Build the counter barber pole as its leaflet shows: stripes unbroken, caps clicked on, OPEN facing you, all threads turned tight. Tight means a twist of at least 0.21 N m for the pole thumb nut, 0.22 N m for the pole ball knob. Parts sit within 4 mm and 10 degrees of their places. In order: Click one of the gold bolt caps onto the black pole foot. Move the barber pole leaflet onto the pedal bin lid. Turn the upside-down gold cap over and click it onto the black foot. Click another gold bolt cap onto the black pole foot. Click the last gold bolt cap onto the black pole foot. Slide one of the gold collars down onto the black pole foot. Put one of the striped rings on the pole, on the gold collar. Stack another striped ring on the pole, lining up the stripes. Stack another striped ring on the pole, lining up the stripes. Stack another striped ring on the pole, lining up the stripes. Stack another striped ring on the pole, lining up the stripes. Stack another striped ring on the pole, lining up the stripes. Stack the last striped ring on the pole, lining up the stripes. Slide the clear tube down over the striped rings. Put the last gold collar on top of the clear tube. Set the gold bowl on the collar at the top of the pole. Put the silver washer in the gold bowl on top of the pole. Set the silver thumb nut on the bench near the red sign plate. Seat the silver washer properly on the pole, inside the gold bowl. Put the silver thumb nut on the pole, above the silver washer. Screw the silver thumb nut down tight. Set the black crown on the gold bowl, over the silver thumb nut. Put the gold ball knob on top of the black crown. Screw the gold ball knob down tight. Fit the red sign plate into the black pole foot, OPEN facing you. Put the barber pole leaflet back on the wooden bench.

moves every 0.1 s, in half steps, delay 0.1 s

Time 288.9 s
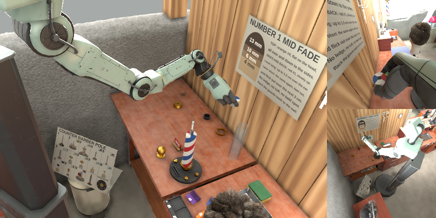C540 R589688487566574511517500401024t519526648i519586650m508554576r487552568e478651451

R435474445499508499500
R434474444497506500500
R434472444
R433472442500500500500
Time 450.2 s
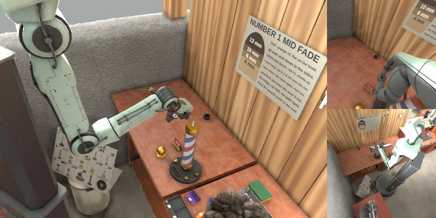C540 R528706477488598517579499561012t522533629i524577630m508554578r487551569e440676410

R536396433499496501500
R536402431
R542418425499496501500
R544442424
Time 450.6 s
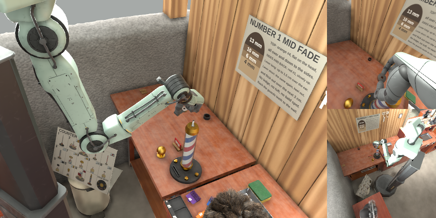C540 R534687464488598517578499562012t522534629i524577630m508554578r487551569e449675411

R536486439499498501500
R524524461499498501500
R512534483
R503528494
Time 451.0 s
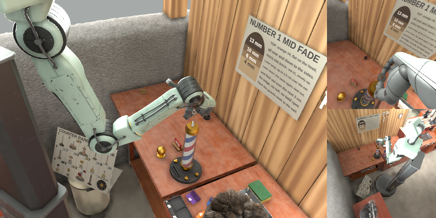C540 R542683451487598517577499564012t522534629i524577630m508554578r487551569e456673409

R500516500t500501499i500496499
R500504500499500499500t500500499i500497499m500500501r500499501
Rm500499502r500499502
Rm500499503r500499503
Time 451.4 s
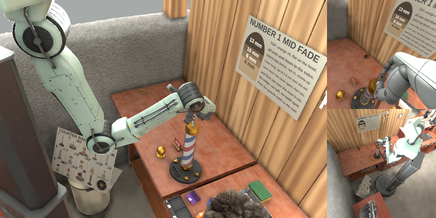C540 R542686450487598516577500564013t522533629i523577631m508554579r487551570e455673408

R500502500
R500508500
R500514497
R500516497
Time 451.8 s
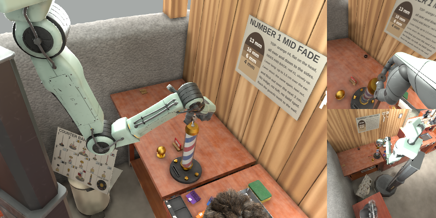C540 R542687450487598516577500564013t522533628i523577631m508553581r487550572e455674408

R501514499
hold
hold
hold
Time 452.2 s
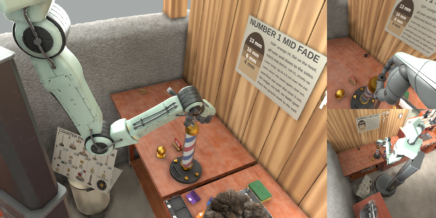C540 R542690450487598516577500564013t522533628i523577631m508553581r487550572e454674408

R500512500
R500524500
R500524500
R500516500
